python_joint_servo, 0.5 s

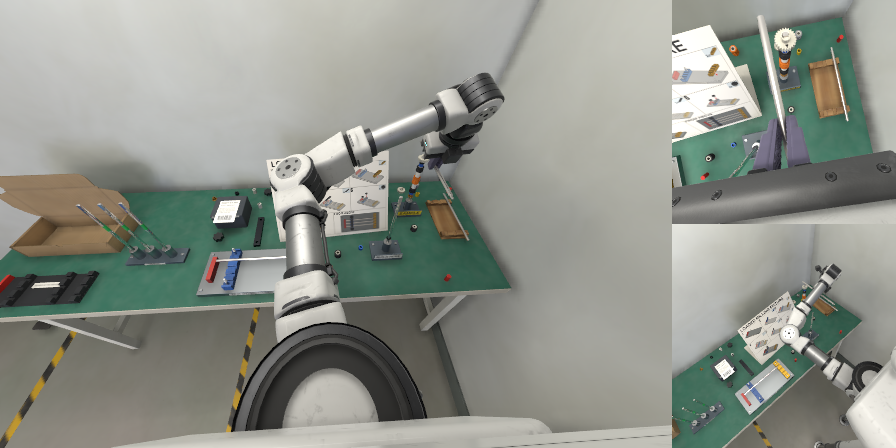R joints -13 91 70 97 110 100 -79, 759 -304 331, 41 -10 -91, 0 -99 11, 8. Torso joints 673. Base. Head -3 50. Camera 247 -4 700, 64 -3 -77, -5 -100 0
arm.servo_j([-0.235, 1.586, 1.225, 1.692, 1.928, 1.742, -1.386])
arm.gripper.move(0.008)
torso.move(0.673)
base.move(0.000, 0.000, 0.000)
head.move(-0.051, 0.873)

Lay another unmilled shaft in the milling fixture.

arm.servo_j([-0.611, 1.593, 1.282, 2.023, 1.834, 1.689, -1.492])
arm.gripper.move(0.000)
